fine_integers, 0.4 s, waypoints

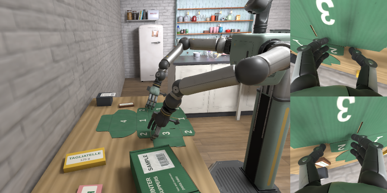R 669 -190 29, 41 25 -88, -10 97 23, 68, tips 0 -45 146, 23 41 146, 0 41 146, -23 41 146. L 669 188 28, 40 -26 -88, 11 96 -24, 54, tips 0 37 145, 23 -35 147, 0 -35 147, -23 -35 147. Base. Camera 734 1044 541, -3 -94 -34, -100 4 -3
66857,-19040,2893,-725,26905,3408,6756,0,-4467,14552,2303,4059,14650,0,4059,14650,-2303,4059,14650,66857,18798,2757,835,26899,-3602,5402,0,3720,14522,2303,-3453,14702,0,-3453,14702,-2303,-3457,14652,0,0,0

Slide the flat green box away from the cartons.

66443,-19091,2776,-688,26976,3460,6623,0,-4359,14548,2303,4095,14652,0,4095,14652,-2303,4095,14652,66751,18750,2660,867,26999,-3658,5578,0,3937,14525,2303,-3488,14707,0,-3488,14707,-2303,-3562,14649,-1,0,-1
